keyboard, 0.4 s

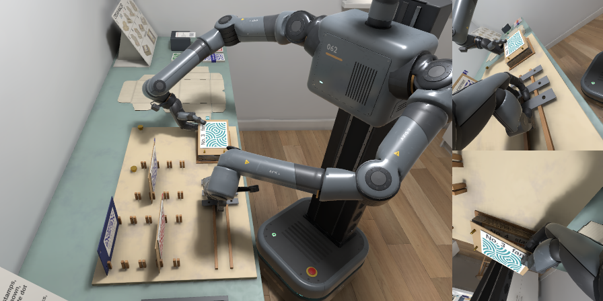R -67 738 1017, 97 9 -21, -6 99 16, 0, tips 17 39 123, 24 55 125, 6 54 124, -14 42 56. L 1 795 680, -1 100 1, 26 1 -97, 7, tips 17 -29 107, 25 -61 109, 6 -44 67, -13 -41 59. Base. Camera 814, 2 65 76, 100 -3 0

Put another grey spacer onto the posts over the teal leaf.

R> r2 w5 z3 thumb -3 -23 9 index 1 15 6 middle 0 12 5 L> r15 e1 x7 index -1 1 0 middle 0 0 -1
